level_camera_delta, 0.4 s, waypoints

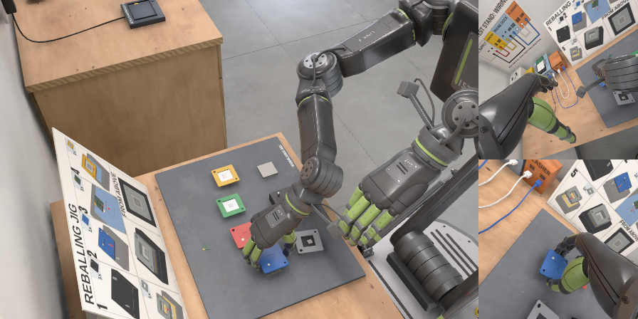R 41 917 557, 0 100 0, -93 0 -36, 52, tips 15 13 125, 23 80 125, 6 80 125, -10 41 58, -22 41 53. L 203 674 486, 0 100 0, 91 0 42, 96, tips 15 12 123, 21 -106 124, 4 -106 125, -13 -107 122, -28 -104 102. Camera 960, -2 74 67, 100 3 0

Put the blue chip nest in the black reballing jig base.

R523469574501500501485t500512499i499494499m500494499r500500498l500500499 L500500500500500500500
